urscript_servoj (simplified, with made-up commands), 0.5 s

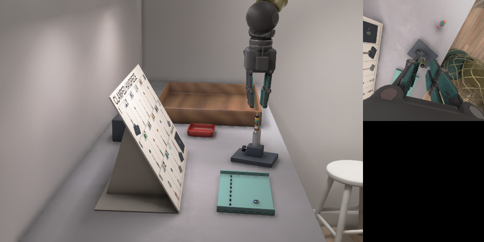R joints 153 38 10 125 -58 -47 141, 586 -328 180, 0 0 -100, -98 19 0, 23. Torso joints 645. Camera 1080 918 497, -21 -94 -28, -98 21 2
servoj([2.6749, 0.6580, 0.1788, 2.1794, -1.0172, -0.8169, 2.4610])
rq_move(202)
set_torso([0.645])

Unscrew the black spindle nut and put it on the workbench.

servoj([2.6234, 0.6453, 0.1689, 2.1841, -1.0584, -0.7615, 2.4919])
